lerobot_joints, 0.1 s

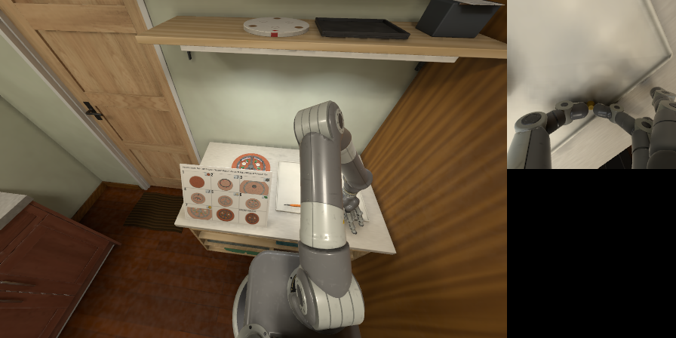R joints -12 52 -47 119 43 42 54, 439 -238 875, -9 -8 -99, -71 -69 12, 7, tips 0 -17 158, 30 107 170, 0 13 161, -30 106 172. Torso joints 839. Base. Camera 16 164 1703, 63 6 -77, 10 -100 0
{"j1.pos": -11.7, "j2.pos": 51.8, "j3.pos": -46.6, "j4.pos": 119.1, "j5.pos": 43.0, "j6.pos": 41.9, "j7.pos": 53.8, "grip.pos": 4, "thumb_x.pos": 0.0, "thumb_y.pos": -17.1, "thumb_z.pos": 157.9, "index_x.pos": 30.3, "index_y.pos": 106.5, "index_z.pos": 170.4, "middle_x.pos": 0.0, "middle_y.pos": 12.7, "middle_z.pos": 161.0, "ring_x.pos": -30.3, "ring_y.pos": 105.7, "ring_z.pos": 171.7, "t1.pos": 838.9, "forward.pos": 0.0, "left.pos": 0.0, "turn_left.pos": 0.0}

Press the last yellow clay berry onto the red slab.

{"j1.pos": -12.2, "j2.pos": 51.1, "j3.pos": -47.3, "j4.pos": 119.3, "j5.pos": 42.1, "j6.pos": 42.5, "j7.pos": 54.1, "grip.pos": 0, "thumb_x.pos": 0.0, "thumb_y.pos": -13.3, "thumb_z.pos": 156.1, "index_x.pos": 30.3, "index_y.pos": 101.8, "index_z.pos": 173.3, "middle_x.pos": 0.0, "middle_y.pos": 5.7, "middle_z.pos": 157.3, "ring_x.pos": -30.3, "ring_y.pos": 110.9, "ring_z.pos": 168.5, "t1.pos": 838.9, "forward.pos": 0.0, "left.pos": 0.0, "turn_left.pos": 0.0}
